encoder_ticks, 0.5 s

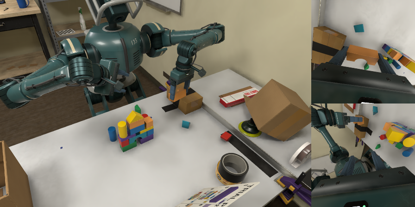R joints 94 52 -69 100 143 -86 26, 374 -112 315, -33 71 -62, 40 -49 -78, 50. L joints 106 46 -91 116 105 -89 84, 392 141 180, 2 -10 -99, 23 -97 10, 85. Torso joints 262. Base. Camera 999 -353 744, -67 41 -63, 52 85 0
3122,2635,1266,3190,3673,1065,2340,50,3249,2571,1013,3369,3246,1041,3003,85,262,0,0,2048

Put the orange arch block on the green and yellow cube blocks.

3094,2582,1264,3243,3680,1167,2348,50,3315,2412,1121,3415,3244,1046,2794,76,263,0,0,2048
